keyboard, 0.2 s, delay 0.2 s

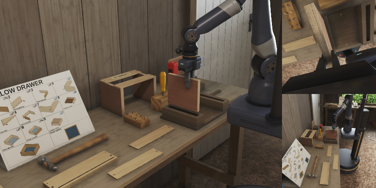R 200 518 1446, 0 100 0, 68 0 73, 18. Base. Camera 714, -1 36 93, 100 3 0

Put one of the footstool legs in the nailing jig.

> a2 f11 w2 k1 l1 x18
